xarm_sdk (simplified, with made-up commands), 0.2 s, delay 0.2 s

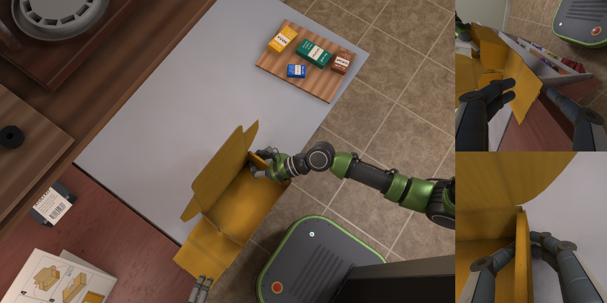R 474 -115 776, 71 -1 -71, -1 -100 0, 4, tips 0 -17 144, 12 4 146, -12 4 145. L 372 292 778, 16 -76 -63, -26 58 -77, 50, tips 0 34 145, 12 -33 146, -12 -33 146. Base. Camera 330 244 1994, 18 -26 -95, -81 -59 0
right.set_servo_cartesian([474.5, -115.3, 776.1, 179.8, -45.1, -0.5])
right.set_gripper_position(25)
right.move_thumb(0.0, -16.6, 143.5)
right.move_index(11.5, 4.1, 146.4)
right.move_middle(-11.5, 4.1, 144.9)
left.set_servo_cartesian([371.7, 291.7, 778.5, -129.1, -5.9, -163.1])
left.set_gripper_position(336)
left.move_thumb(0.0, 34.0, 145.2)
left.move_index(11.5, -33.1, 146.3)
left.move_middle(-11.5, -32.7, 146.4)
base.move(0.0, 0.0, 0.0)

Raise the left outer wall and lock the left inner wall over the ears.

right.set_servo_cartesian([474.2, -114.7, 774.8, 179.9, -46.0, -0.3])
right.set_gripper_position(3)
right.move_thumb(0.0, 0.2, 136.1)
right.move_index(11.5, -12.4, 137.8)
right.move_middle(-11.5, -7.7, 139.0)
left.set_servo_cartesian([378.0, 258.6, 763.3, -129.4, -5.6, -163.1])
left.set_gripper_position(339)
left.move_thumb(0.0, 34.3, 145.3)
left.move_index(11.5, -33.5, 146.1)
left.move_middle(-11.5, -33.1, 146.5)
base.move(-0.1, 0.1, 0.0)
